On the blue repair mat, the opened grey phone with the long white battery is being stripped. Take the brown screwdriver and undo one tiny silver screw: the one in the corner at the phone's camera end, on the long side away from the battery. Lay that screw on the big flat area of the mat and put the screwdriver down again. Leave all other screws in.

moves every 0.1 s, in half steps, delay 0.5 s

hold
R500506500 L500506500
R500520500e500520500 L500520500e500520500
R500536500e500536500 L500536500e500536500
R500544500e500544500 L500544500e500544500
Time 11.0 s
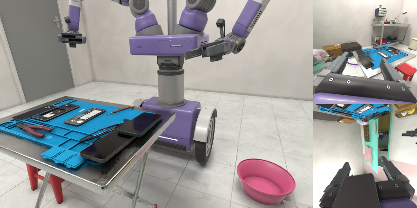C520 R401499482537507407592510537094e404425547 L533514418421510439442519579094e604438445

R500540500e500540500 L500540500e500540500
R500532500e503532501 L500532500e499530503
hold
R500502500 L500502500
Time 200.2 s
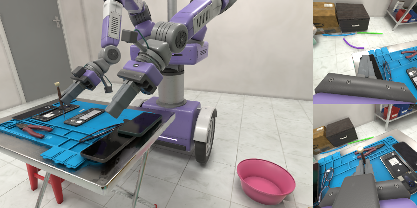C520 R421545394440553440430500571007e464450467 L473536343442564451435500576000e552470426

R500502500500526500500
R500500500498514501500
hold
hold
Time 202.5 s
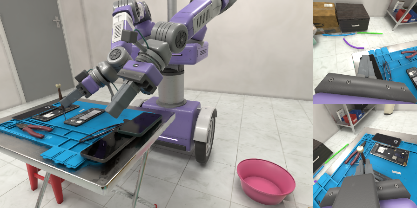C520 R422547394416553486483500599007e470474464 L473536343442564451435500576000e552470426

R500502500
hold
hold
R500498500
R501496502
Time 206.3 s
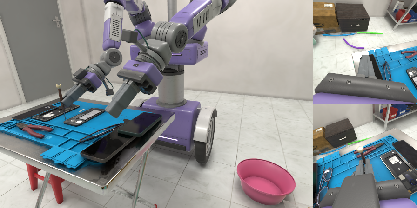C520 R421547394443552436426500567007e463451467 L473536343441564450435500576000e552470426

R499508503502468499500
R499508503502468499500
R500506500502468499500
R500504500502470499500
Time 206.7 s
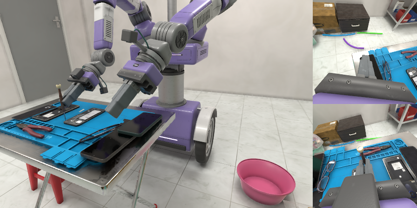C520 R421547394459552425412500548007e453449470 L473536343441564450435500576000e552470426

R500504500502470499500
R500502500502470499500
R497500499502472499500
R497498499501476502500
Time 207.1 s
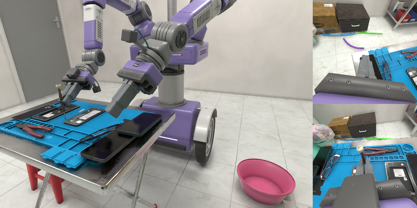C520 R421547394477552418404500527007e441449475 L473536343441564450436500576000e552470426

R497498499501480502500
R499496498500486500500
R498494501
R500492500
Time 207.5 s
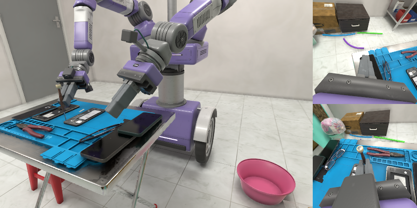C520 R421547394496553415400501505007e431451481 L473536343441564451435500576000e552470426

R500492500
R502494499
hold
R500498500
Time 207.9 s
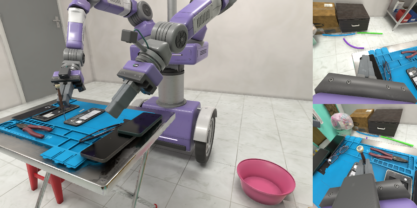C520 R420547394508553416400500490007e425454485 L473536343442564451435500576000e552470426

hold
hold
R502500499500506500500
R502500499500514500500
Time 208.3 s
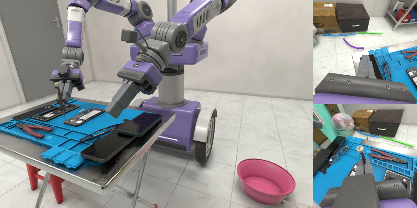C520 R420545394509553416401500490007e424453486 L473536343442564451435500576000e552470426

R502500499500526500500
R502502499500538500500
R502502499500552500500e596478446
R500502500501560502500
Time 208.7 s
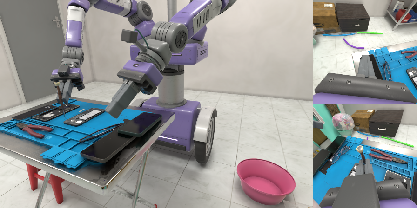C520 R420545394508553416400500491007e424452486 L473536343442564451435500576000e552470426

R500500500501562502500
R498500501501562502500
R500500500501560502500
R503500498501558502500e599522474
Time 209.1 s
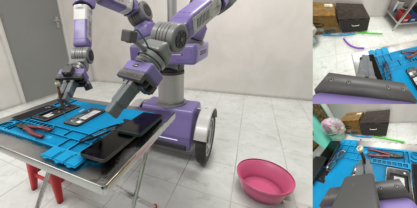C520 R421545394490553416401501513007e432449481 L473536343442564450435500576000e552470426

R503500498498554501500e560528483
R503502498498554501500e527540486
R501502497500560500500
R502506499501560497500
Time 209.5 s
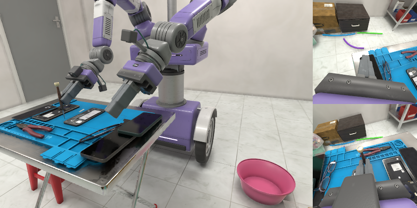C520 R421545394454554429416500555007e455448470 L473536343442564450435500576000e552470426

R503506501501552497500
R502504503500542500500
R501502502500528500500
R500502500500516500500
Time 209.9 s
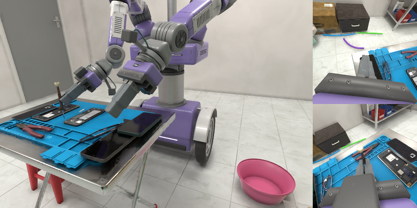C520 R421545393429552454446500584007e469453466 L473536343442564450435500576000e552470426

hold
hold
hold
R500500500
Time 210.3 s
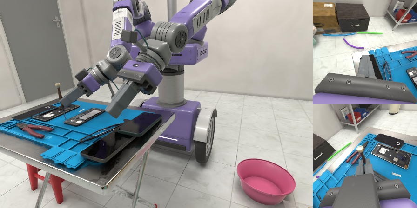C520 R422546394417553482479500598007e471468464 L473536343442564451435500576000e552470426

R500502500
R500502500499500503500
R500502500
R500502500500500500500
R500504500
hold
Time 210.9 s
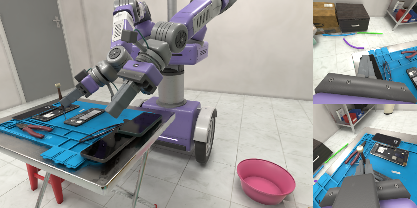C520 R422547394417553486483500599007e471473464 L473536343442564451435500576000e552470426

hold
hold
hold
hold
